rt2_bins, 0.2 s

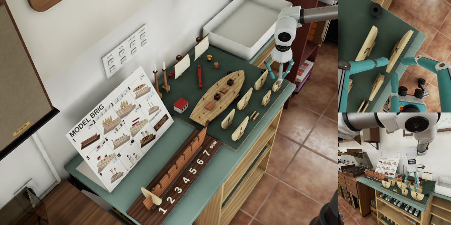R 302 -582 915, -4 -12 -99, -95 31 0, 29, tips 0 -21 199, 18 11 199, -18 10 200. Base. Camera 291 669 2112, 26 -59 -76, -94 -34 -6

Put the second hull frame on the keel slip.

0 127 128 123 129 127 126 212 128 128 128 128 128 128 128 128 128 128 128 128
